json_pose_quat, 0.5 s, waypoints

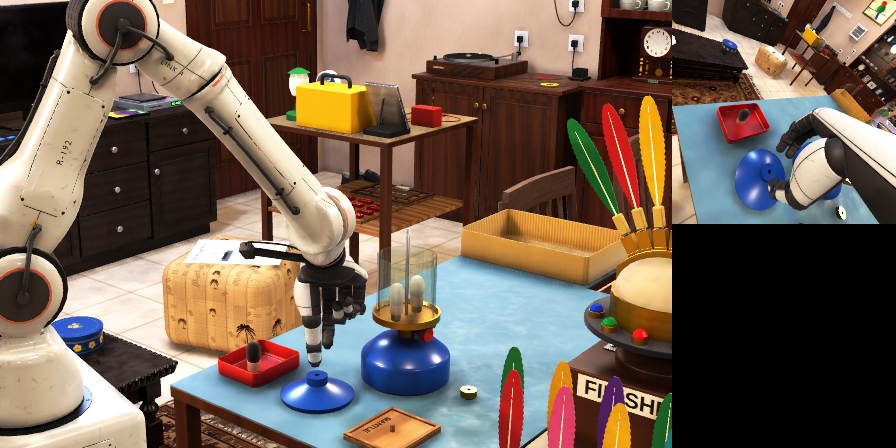R 559 33 875, 0 0 -100, 67 75 0, 50, tips 21 31 176, 34 102 178, 9 102 178, -14 57 94, -30 56 85. Camera -313 -1223 1549, 56 77 -29, 81 -59 0
{"arm": {"position": [0.559, 0.033, 0.875], "rotation": [0.001, -0.357, -0.934, 0.001], "gripper": 0.050, "thumb": [0.021, 0.031, 0.176], "index": [0.034, 0.102, 0.178], "middle": [0.009, 0.102, 0.178], "ring": [-0.014, 0.057, 0.094], "little": [-0.030, 0.056, 0.085]}}

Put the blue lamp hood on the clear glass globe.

{"arm": {"position": [0.559, 0.032, 0.831], "index": [0.033, 0.102, 0.178], "middle": [0.009, 0.102, 0.177], "ring": [-0.015, 0.057, 0.093], "little": [-0.029, 0.056, 0.085]}}
